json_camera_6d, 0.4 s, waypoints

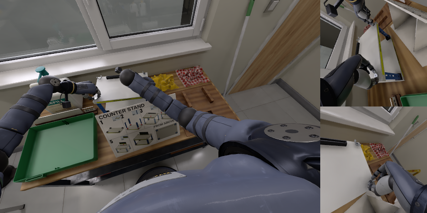R -81 -93 725, 0 54 84, 64 -65 42, 6, tips 17 32 124, 15 62 126, 6 44 74, -10 40 66, -21 39 59. L -378 -52 700, -12 37 92, -86 42 -28, 5, tips 14 -32 124, 15 -61 125, 6 -44 74, -10 -40 66, -21 -39 59. Base. Head -20 57. Camera 772, 0 -54 -84
{"right": {"position": [-0.081, -0.093, 0.725], "rotation": [-0.771, -0.536, 0.343, 0.637, -0.646, 0.421], "gripper": 0.006, "thumb": [0.017, 0.032, 0.124], "index": [0.015, 0.062, 0.126], "middle": [0.006, 0.044, 0.074], "ring": [-0.010, 0.040, 0.066], "little": [-0.021, 0.039, 0.059]}, "left": {"position": [-0.378, -0.052, 0.700], "rotation": [0.495, 0.828, -0.264, -0.860, 0.424, -0.284], "gripper": 0.005, "thumb": [0.014, -0.032, 0.124], "index": [0.015, -0.061, 0.125], "middle": [0.006, -0.044, 0.074], "ring": [-0.010, -0.040, 0.066], "little": [-0.021, -0.039, 0.059]}, "base": [0.000, 0.000, 0.000], "head": [-0.350, 0.994]}

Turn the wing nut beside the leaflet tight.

{"right": {"position": [-0.080, -0.098, 0.716], "rotation": [-1.000, 0.016, -0.013, -0.020, -0.839, 0.543], "gripper": 0.006, "thumb": [0.015, 0.032, 0.124], "index": [0.015, 0.062, 0.125], "middle": [0.006, 0.044, 0.074], "ring": [-0.010, 0.040, 0.066], "little": [-0.021, 0.039, 0.059]}, "left": {"position": [-0.377, -0.058, 0.690], "rotation": [0.937, 0.344, -0.055, -0.322, 0.795, -0.514], "gripper": 0.005, "thumb": [0.014, -0.032, 0.124], "index": [0.016, -0.062, 0.126], "middle": [0.006, -0.044, 0.074], "ring": [-0.010, -0.040, 0.066], "little": [-0.021, -0.039, 0.059]}, "base": [0.000, 0.000, -0.001], "head": [-0.349, 0.994]}
